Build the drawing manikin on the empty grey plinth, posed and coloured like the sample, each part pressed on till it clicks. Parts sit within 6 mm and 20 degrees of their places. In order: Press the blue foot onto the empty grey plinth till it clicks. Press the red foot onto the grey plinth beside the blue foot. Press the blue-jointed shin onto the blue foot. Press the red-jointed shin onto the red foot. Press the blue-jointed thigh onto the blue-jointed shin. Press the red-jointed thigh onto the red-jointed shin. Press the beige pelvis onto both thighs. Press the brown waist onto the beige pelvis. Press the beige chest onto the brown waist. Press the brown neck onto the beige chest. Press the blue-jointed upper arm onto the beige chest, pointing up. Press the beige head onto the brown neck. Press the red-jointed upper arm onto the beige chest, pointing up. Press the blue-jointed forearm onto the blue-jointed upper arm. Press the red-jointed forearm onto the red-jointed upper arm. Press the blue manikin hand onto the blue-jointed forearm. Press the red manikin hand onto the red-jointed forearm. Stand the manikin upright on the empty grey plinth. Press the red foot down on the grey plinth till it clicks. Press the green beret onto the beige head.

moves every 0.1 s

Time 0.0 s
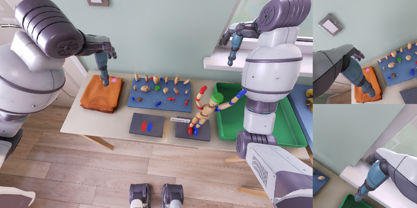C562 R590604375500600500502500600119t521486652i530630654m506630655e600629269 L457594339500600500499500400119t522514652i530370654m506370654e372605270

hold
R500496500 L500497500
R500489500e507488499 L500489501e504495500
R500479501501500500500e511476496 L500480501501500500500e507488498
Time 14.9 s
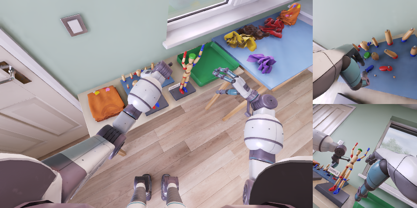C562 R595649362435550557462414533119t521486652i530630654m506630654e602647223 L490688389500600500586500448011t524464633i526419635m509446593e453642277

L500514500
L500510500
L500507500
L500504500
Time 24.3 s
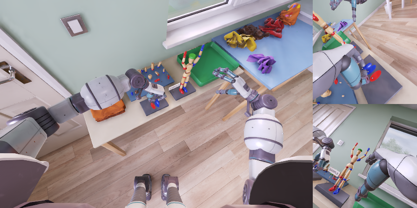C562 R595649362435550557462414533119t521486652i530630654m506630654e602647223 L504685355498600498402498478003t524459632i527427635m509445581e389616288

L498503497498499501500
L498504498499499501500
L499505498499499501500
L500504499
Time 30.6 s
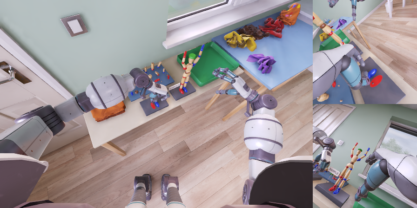C562 R595649362435550557462414533119t521486652i530630654m506630654e602647223 L508686355496600495403495477009t525463634i526422635m509446593e394617290

hold
L499497499
L499491499t500501501
L500491500t500500499
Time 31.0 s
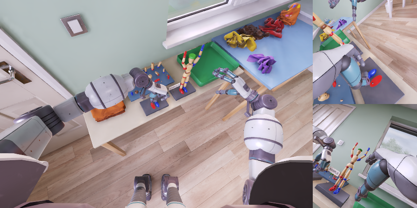C562 R595649362435550557462414533119t521486652i530630654m506630654e602647223 L508685354496600495403495477009t524463635i526422635m509446593e393617290

L500495500t500499498
hold
hold
L500495500t500502499i500498500
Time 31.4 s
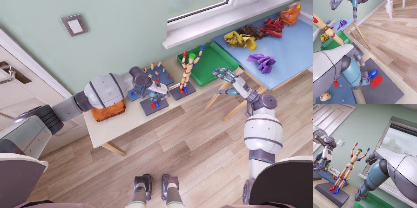C562 R595649362435550557462414533119t521486652i530630654m506630654e602647223 L508683354496600495403495477008t524462634i526421635m509446593e393616290

L499490501t500505500i499494500
L497481503t500509501i499491500
L494477505500499500500t500510501i499490500
L490478512501498499500t500507500i499494500
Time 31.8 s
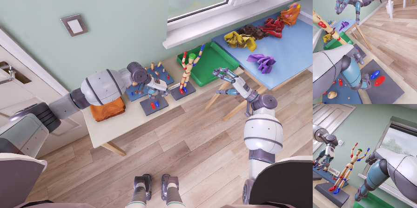C562 R595649362435550557462414533119t521486652i530630654m506630654e602647223 L507676355496600495403495476021t524471634i525412635m509446593e391614291

L486484520501497499500
L486492531501495499500
L490499541501493499500
L496506548501492499500
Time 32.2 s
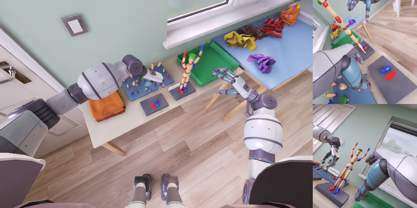C562 R595649363435550557462414533119t521486652i530630654m506630654e602647223 L502672367498600497405497470026t524474634i525410635m509446593e391612293

L502509552501491499500
L506511552502491500500
L508511551502492500500e529499521
L508511547503492500500e528498519
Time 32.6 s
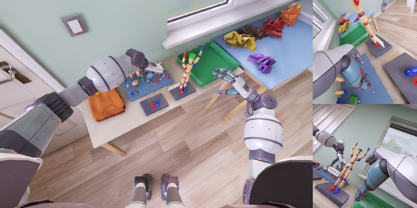C562 R595649362435550557462414533119t521486652i530630654m506630654e602647223 L504677390500600497410499457026t524474634i525410635m509446593e402612301

L506510542503493500500
L505509529502495500500
L503506518502497500500
L502504507
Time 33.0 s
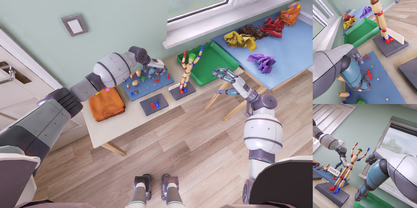C562 R595649362435550557462414533119t521486652i530630654m506630654e602647223 L506680401500600499412499452026t524474634i525410635m509446593e410612306

L500501502
hold
L500500500
hold
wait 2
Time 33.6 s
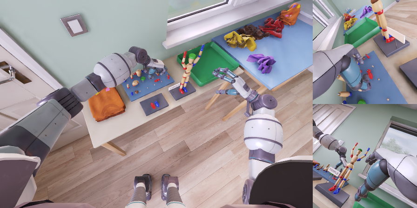C562 R595649362435550557462414533119t521486652i530630654m506630654e602647223 L506680402500600500412500452026t524474634i525410635m509446593e411612306

L500503500
L499508500
L499515499
L499520500
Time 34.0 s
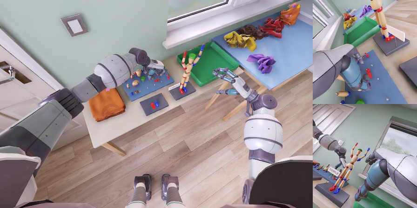C562 R595649363435550557462414533119t521486652i530630654m506630654e602647223 L505683402500600500412500452026t524474634i525410635m509446593e411613306

L499521500
L500518500
L500514500
L500510500
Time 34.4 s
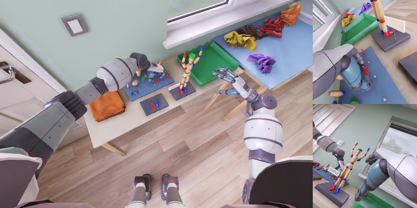C562 R595649362435550557462414533119t521486652i530630654m506630654e602647223 L505691402500600500412500452026t524474634i525410635m509446593e414615305

L500507500
L500504500
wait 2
L500501500
Li500499500
L500502500
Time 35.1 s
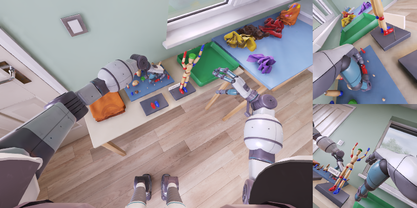C562 R595649363435550557462414533119t521486652i530630654m506630654e602647223 L505693402500600500412500452026t524474634i525410635m509446593e415616304

L500503500
L500500500
hold
hold
Li500499501
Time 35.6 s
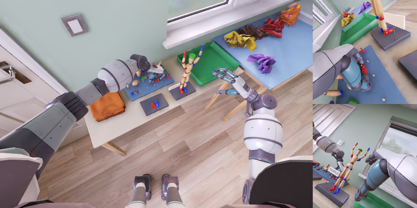C562 R595649362435550557462414533119t521486652i530630654m506630654e602647223 L505693402500600500412500452026t524474634i525409635m509446593e415616304

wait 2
Lt500499500
Lt500496499i500504500
Lt500495500i500505500
hold
Lt500501500i500501500
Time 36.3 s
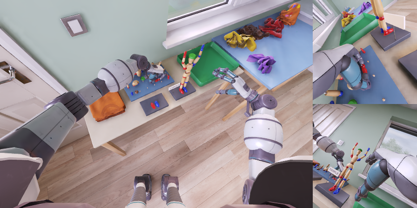C562 R595649363435550557462414533119t521486652i530630654m506630654e602647223 L505693402500600500412500452022t524471634i525412635m509446593e415616304

Lt500499499i500502499m500500498
Lt500498499i500503499m500501496
L500501500t500497499
Lt500497499i500503499m500500496
L500501500m500500496
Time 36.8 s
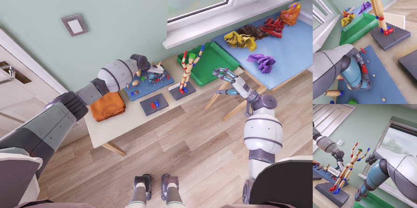C562 R595649363435550557462414533119t521486652i530630654m506630654e602647223 L505693402500600500412500452021t524471633i525413635m509447589e415616304

Lm500500496
L500502500m500500496
hold
L500501500m500499497
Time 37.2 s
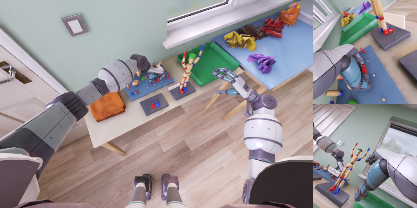C562 R595649363435550557462414533119t521486652i530630654m506630654e602647223 L505693402500600500412500452021t524471633i525413635m509446584e415616304

hold
hold
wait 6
L500496500
L500491499500499500500
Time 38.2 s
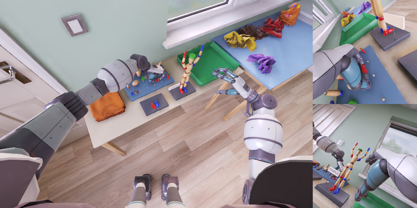C562 R595649362435550557462414533119t521486652i530630654m506630654e602647223 L505692401500600500412500452021t524471633i525413635m509446582e415616304

L499485495500495500500
L498485490500491500500
L496489483500486500500
L495493478500483500500
